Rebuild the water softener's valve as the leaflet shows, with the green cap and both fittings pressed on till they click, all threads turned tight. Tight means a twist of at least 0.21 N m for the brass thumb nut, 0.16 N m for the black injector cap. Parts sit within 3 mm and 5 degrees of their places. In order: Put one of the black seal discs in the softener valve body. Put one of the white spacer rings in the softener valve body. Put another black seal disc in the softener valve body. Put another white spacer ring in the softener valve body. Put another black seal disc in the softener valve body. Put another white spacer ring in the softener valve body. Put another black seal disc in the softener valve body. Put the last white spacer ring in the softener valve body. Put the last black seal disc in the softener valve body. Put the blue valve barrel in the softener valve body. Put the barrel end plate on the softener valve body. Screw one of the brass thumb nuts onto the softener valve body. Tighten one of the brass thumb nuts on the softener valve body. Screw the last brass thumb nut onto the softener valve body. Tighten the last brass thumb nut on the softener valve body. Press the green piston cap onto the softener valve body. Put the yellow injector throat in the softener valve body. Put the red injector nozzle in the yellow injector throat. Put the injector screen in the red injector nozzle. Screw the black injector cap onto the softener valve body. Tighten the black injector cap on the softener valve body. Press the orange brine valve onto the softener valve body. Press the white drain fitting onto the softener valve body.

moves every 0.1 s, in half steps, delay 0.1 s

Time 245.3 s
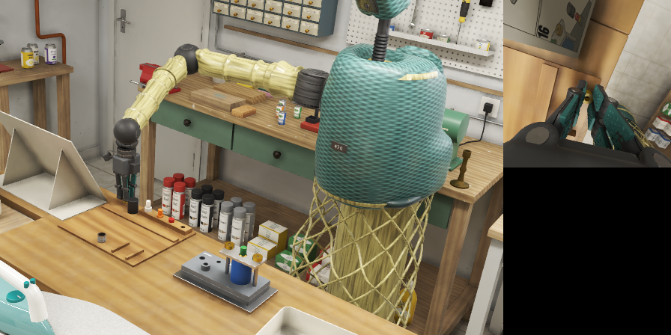C523 R415748756500600500556500583014e453654864

R502464501
R503466500
R501476498
hold
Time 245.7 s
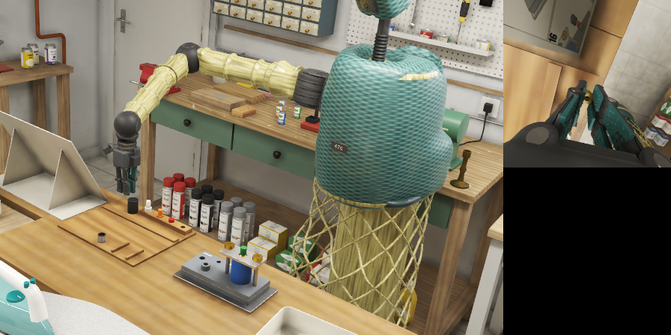C523 R415741756500600499556500583014e454653865

hold
hold
R503498500
R503484500
R501460498
